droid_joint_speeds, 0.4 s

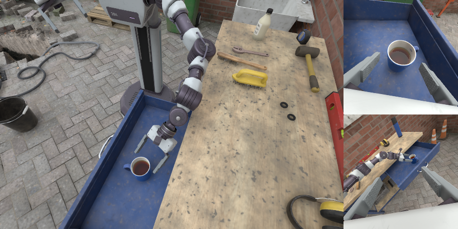R joints 106 48 -65 133 -54 -1 -41, 462 -6 1197, 42 79 -46, 82 -54 -19, 104. L joints 64 49 -64 57 -40 5 -118, 739 374 844, 69 -34 -64, -44 -90 0, 104. Torso joints 671. Camera 939 534 1537, -53 -16 -83, -32 95 2

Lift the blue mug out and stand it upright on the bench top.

[0.00, 0.00, 0.00, 0.01, 0.00, 0.00, 0.01, 0.00, 0.15, -0.48, -0.23, -0.88, 0.10, 0.33, -0.24, 0.38, 0.000]
